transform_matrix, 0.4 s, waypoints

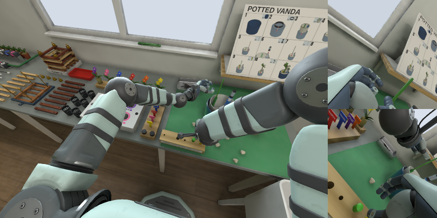R 445 -54 905, 1 -1 -100, 100 0 1, 30, tips 12 18 104, 20 61 106, 5 61 106, -8 34 55. L 670 -95 1002, 22 -97 -4, -97 -22 4, 13, tips 14 -21 91, 14 -58 92, 5 -37 62, -8 -34 55. Base. Head 15 51. Camera 127 22 1445, 60 16 -78, 25 -97 0
right matrix: 0.001 1.000 0.006 0.445 1.000 0.000 -0.015 -0.054 -0.015 0.006 -1.000 0.905; gripper: 0.030; thumb: 0.012 0.018 0.104; index: 0.020 0.061 0.106; middle: 0.005 0.061 0.106; ring: -0.008 0.034 0.055
left matrix: 0.054 -0.974 0.222 0.670 -0.033 -0.224 -0.974 -0.095 0.998 0.045 -0.045 1.002; gripper: 0.013; thumb: 0.014 -0.021 0.091; index: 0.014 -0.058 0.092; middle: 0.005 -0.037 0.062; ring: -0.008 -0.034 0.055
base: 0.000 0.000 0.000
head: 0.255 0.895

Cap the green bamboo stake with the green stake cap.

right matrix: 0.014 1.000 0.003 0.439 1.000 -0.014 -0.015 -0.051 -0.015 0.003 -1.000 0.850; index: 0.020 0.060 0.106; middle: 0.005 0.062 0.105
left matrix: 0.054 -0.974 0.222 0.672 -0.036 -0.224 -0.974 -0.098 0.998 0.045 -0.048 0.999
